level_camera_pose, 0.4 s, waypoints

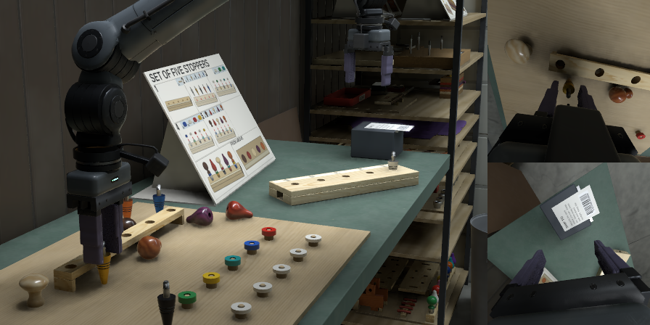R 308 237 1874, 0 100 0, 75 0 -66, 94. L -206 376 1032, 0 100 -1, 38 1 92, 40. Base. Camera 439, 0 23 97, 100 1 0
R577559719500600500575500434094 L448594508500600499538501592040 B500500500

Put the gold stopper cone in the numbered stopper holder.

R577560718500600500575500434094 L448596508500600500540500592040
